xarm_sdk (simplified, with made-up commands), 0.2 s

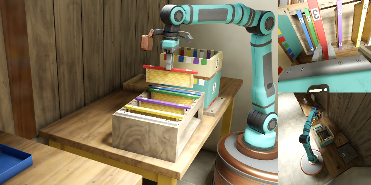R 642 392 293, 0 0 -100, 28 96 0, 19. Camera 673 1708 609, 7 -94 -32, -100 -9 3
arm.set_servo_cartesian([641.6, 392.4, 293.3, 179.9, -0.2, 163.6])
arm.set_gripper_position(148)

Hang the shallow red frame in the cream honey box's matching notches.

arm.set_servo_cartesian([636.8, 351.2, 344.9, 180.0, -0.2, 172.6])
arm.set_gripper_position(0)
